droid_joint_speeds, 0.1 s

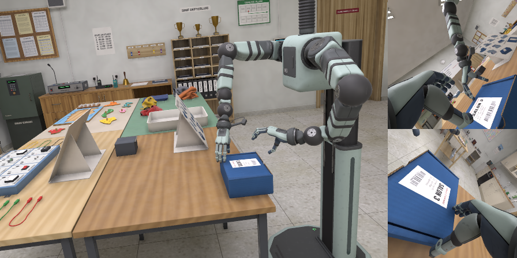R joints 100 -6 33 90 2 8 -60, 443 80 869, -2 -4 -100, 40 92 -4, 81, tips 13 -11 103, 18 89 104, 2 88 106, -11 90 102. L joints 48 74 41 128 -68 -10 -141, 314 192 946, 59 -42 -68, -57 39 -73, 68, tips 14 5 102, 18 -75 105, 3 -76 105, -10 -76 103. Torso joints 834. Base. Camera 628 1325 1355, -5 -96 -27, -99 7 -10

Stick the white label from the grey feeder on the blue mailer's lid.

[0.00, 0.00, 0.00, 0.00, 0.00, 0.00, 0.00, 0.00, 0.000, 0.000, 0.000, 0.000, 0.000, 0.000, 0.000, 0.000, 0.000, 0.000, 0.000, 0.000, 0.00, 0.00, 0.00, 0.00, 0.00, 0.00, 0.00, 0.26, 0.000, 0.000, 0.000, 0.000, 0.000, 0.000, 0.000, 0.000, 0.000, 0.000, 0.000, 0.000, 0.000, 0.000, 0.000, 0.00]
